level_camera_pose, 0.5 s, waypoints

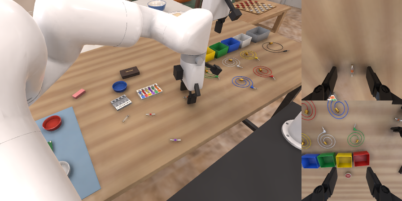R 219 310 678, 0 100 0, -89 0 -46, 66. L 113 450 475, 0 100 0, 21 0 -98, 66. Camera 476, -4 71 70, 100 5 0
R555578419500600500411500454066 L528613369500600500521500402066

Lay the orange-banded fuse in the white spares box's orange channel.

L528612369500600500521500402024
